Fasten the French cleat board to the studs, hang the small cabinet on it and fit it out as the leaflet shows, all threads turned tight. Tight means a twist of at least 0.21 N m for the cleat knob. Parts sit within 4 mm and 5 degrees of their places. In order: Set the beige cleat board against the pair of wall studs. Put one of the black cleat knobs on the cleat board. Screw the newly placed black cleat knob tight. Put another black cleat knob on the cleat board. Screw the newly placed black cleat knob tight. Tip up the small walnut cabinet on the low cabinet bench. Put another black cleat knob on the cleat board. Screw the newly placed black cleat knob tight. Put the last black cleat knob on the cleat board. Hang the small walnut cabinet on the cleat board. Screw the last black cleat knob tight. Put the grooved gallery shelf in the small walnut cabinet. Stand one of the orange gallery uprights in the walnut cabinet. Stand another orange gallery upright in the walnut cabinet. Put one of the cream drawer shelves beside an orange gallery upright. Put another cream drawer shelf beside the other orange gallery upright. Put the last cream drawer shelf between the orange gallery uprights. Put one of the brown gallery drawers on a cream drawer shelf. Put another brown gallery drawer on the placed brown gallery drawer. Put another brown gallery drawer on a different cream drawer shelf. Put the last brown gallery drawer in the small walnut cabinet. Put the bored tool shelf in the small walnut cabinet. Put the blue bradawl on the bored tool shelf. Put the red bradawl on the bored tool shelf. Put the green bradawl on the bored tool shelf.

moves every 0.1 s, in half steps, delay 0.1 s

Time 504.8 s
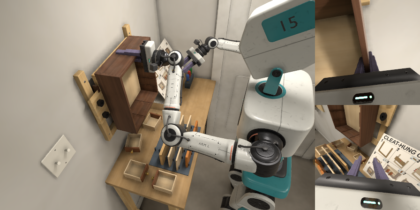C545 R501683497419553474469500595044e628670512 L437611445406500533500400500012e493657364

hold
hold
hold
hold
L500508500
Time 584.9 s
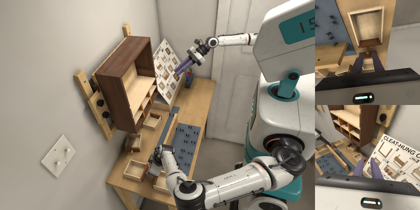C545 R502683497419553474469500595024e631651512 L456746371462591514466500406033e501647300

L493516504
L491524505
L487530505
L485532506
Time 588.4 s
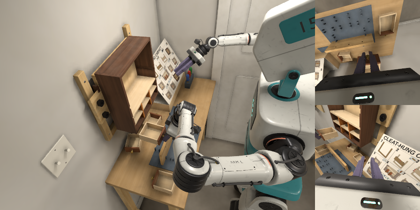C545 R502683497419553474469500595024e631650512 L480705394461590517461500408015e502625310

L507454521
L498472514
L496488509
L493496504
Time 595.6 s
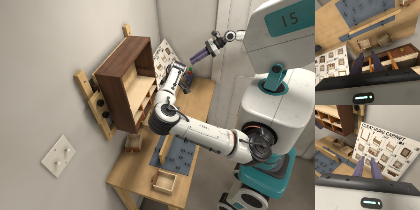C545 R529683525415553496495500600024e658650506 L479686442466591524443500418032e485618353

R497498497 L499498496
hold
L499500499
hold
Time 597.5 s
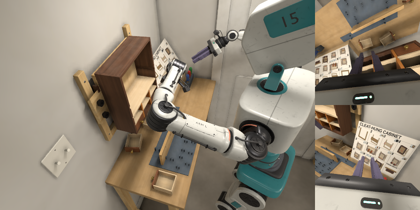C545 R531683526415553497497500600024e660650505 L479686444467591525441500419032e484618355

L494528485516480501500
L491534480521472503500
L487540475526464502500
L489544474532460500500
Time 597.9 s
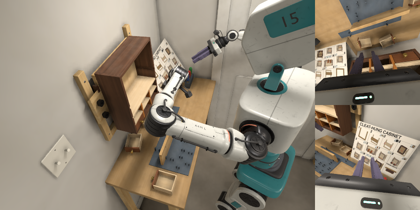C545 R531683527415553497497500600024e660650505 L478690442463588528450507413032e482620351

L488542472532458497500
L486536473533458495500
L487532475533458492500
L489530474532458490500
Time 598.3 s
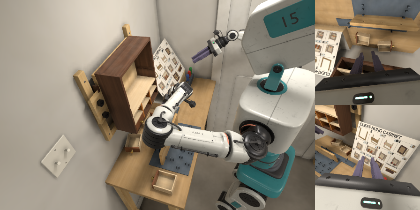C545 R531683526415553497497500600024e660650505 L475700435453580536482531407032e479627344

L489526474531460489500
L487524475533460487500e493530468
L489520476533460485500
L489520476532460483500
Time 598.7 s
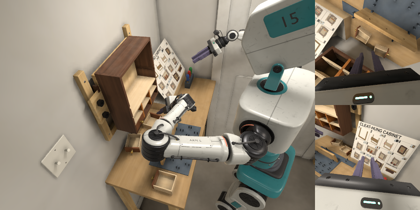C545 R531683526415553497497500600024e660650505 L473706430448575540513554417032e477635338

L487518475532460483500
L487516475531462481500
L489514476530462480500
L490516475529462478500
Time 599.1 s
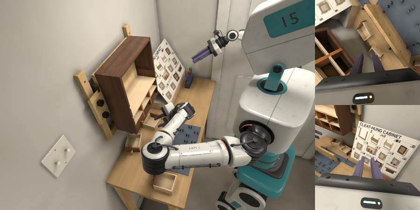C545 R531683526415553497497500600024e660650505 L470710424445572542543567440032e476643330

L490514475527462476500
L487514475529462475500
L487512475528462474500
L488514472525462473500e508510466
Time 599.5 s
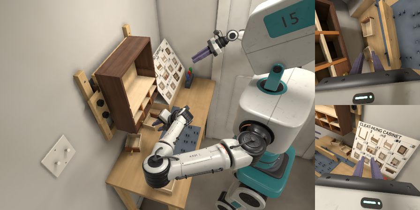C545 R531683526415553497497500600024e660650505 L468712420446573542565568467032e477649322

L488514472522462473500
L488514472522460473500
L490514471521460471500
L489516469518462470500
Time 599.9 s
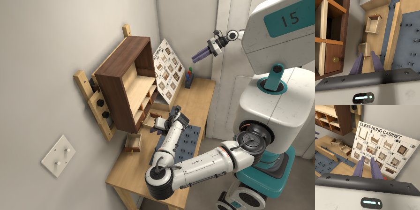C545 R531683526415553497497500600024e660650505 L465716413449576540584554506032e479651315

L487516467515462468500
L489518466513460467500
L489518466511460466500
L487520463508460466500
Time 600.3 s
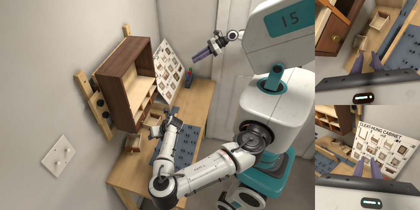C545 R531683526415553497497500600024e660650505 L463719406457582536588530537032e482652308

L487522460503462466500
L489526459501462466500
L489526459497462463500
L489528456493462461500
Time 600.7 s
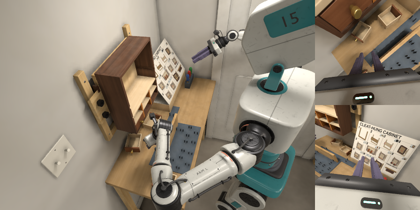C545 R531683526415553497497500600024e660650505 L460724397470591528577506563032e484653304

L489532452488466462500e496498508
L489536452484468462500e491496516
L489536449480470463500
L490538446476474461500
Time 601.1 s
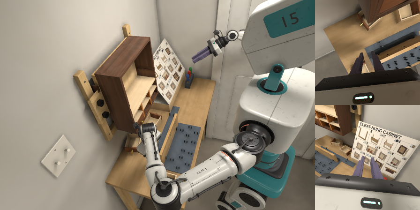C545 R531683526415553497497500600024e660650505 L458731387492598515557492582032e483653305

L490542444473478460500
L490544446473482460500
L493540451473486465500
L493534458477490470500
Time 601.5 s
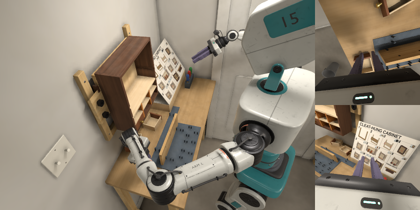C545 R531683526415553497497500600024e660650505 L456740375520598498540494591032e480656315

L493524468483494478500
L495516479489496488500
L498506489494498495500
L499502496
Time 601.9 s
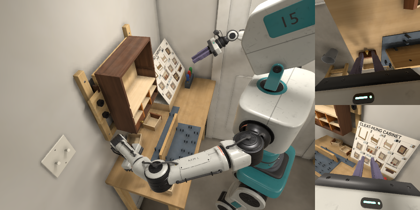C545 R531683527415553497497500600024e660650505 L455745369537592487534499594032e477660325

hold
hold
hold
hold
L500504500
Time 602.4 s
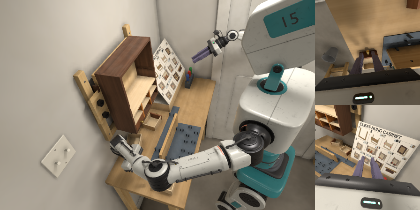C545 R531683526415553497497500600024e660650505 L455746368539591486534500594032e477661326

L504510499
L508518497
L509524496
L512530497
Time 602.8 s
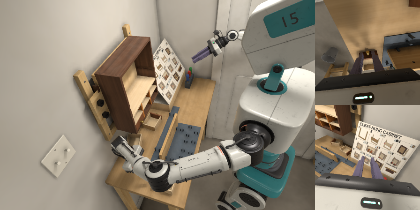C545 R531683526415553497497500600024e660650505 L456748368539591486534500594032e478661326

L514534495
L512532497501500502500
L509526496e501502497
L506518498
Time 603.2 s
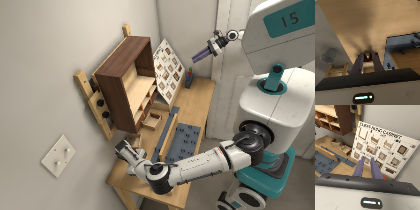C545 R531683526415553497497500600024e660650505 L458755367538591486534500594032e478664325

L504512499500500500468
hold
hold
hold
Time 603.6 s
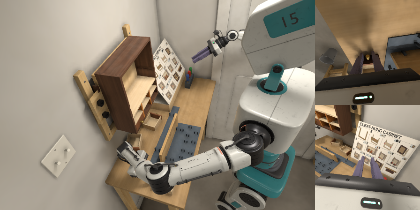C545 R531683526415553497497500600024e660650505 L459758367538591486534500594032e478664325

hold
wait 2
L500494500
L500488500
L501478502500502500500
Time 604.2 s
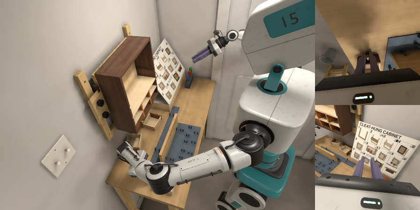C545 R531683526415553497497500600024e660650505 L459757367538591486534500594015e478664324

L502468503503504501500
L506460505506512501500
L510454508510520500500
L515452511513530501500
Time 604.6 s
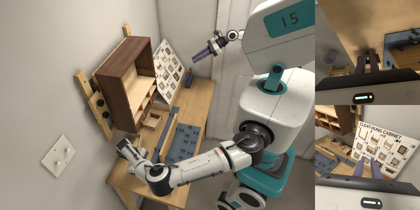C545 R531683527415553497497500600024e660650505 L459752367537592486536499593015e478661322

L519450516517538503500
L522452519519542504500
L522454519519544504500
L521456517518546505500
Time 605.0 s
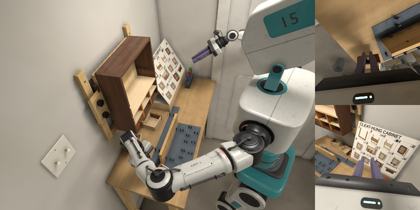C545 R531683527415553497497500600024e660650505 L464740371530595489562490578015e480657315

L521456517518548505500e507480478
L520458515516548506500e506482481
L520460515515546507500e506484481
L520462515515546507500e506486484
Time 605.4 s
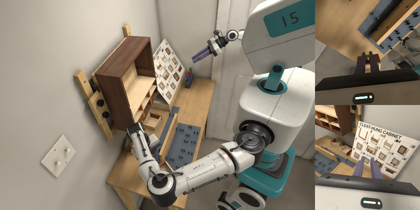C545 R531683526415553497497500600024e660650505 L468731374522597492586485549015e481653311

L520462515513546508500
L519464514513548508500
L518466512511548509500
L516466513510548510500
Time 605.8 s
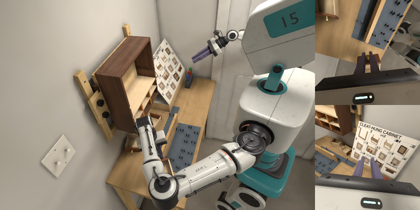C545 R531683526415553497497500600024e660650505 L472723377513599496598488514015e482650307

L517466515510548510500
L517468515508546512500
L518468512505546511500
L515468511505548511500
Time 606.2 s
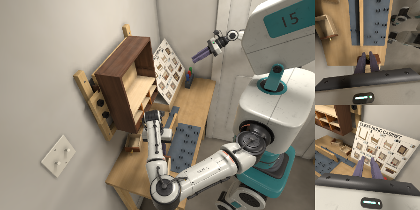C545 R531683526415553497497500600024e660650505 L476716380505600500598495482015e483649306

L515470511505548514500e502486496
L515470511505548514500e502486499
L513470513502548513500e499486503
L513472513500548514500
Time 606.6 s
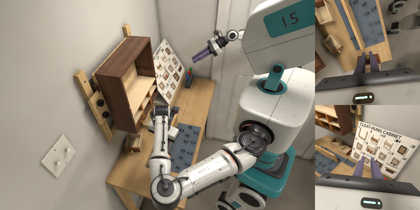C545 R531683526415553497497500600024e660650505 L479710383495600504585506448015e483646305

L513472513500548514500
L512470514499546516500
L512470514497546517500
L510472515497546517500
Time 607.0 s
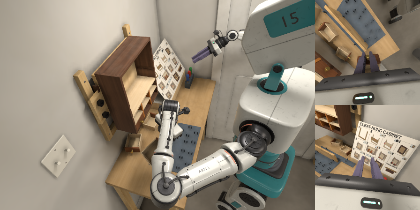C545 R531683526415553497497500600024e660650505 L482702386485599508556515419015e483644306

L509472516497546517500
L509470516495546518500
L507468517494546519500
L505468518491546518500
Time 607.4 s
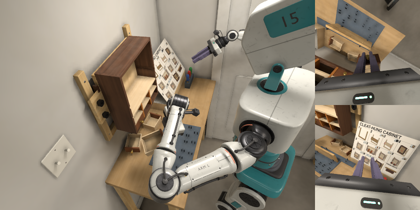C545 R531683526415553497497500600024e660650505 L484696389476596512522518404015e482642309

L504466519491546518500e496474519
L500462522489546520500e496472522
L499462523489544520500
L495464525490538517500
